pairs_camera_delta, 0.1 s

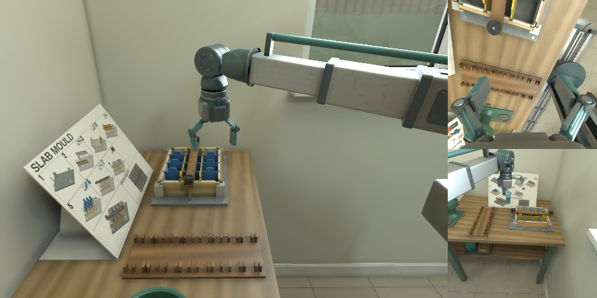R -26 -6 783, -1 89 46, 95 -14 29, 96. Base. Camera 567, 1 -89 -45

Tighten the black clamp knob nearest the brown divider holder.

position x=+9 y=-4 z=-7 rotation rx=-0.1 ry=+0.1 rz=-0.1 | base forward=+0 left=+0 turn_left=+0.0
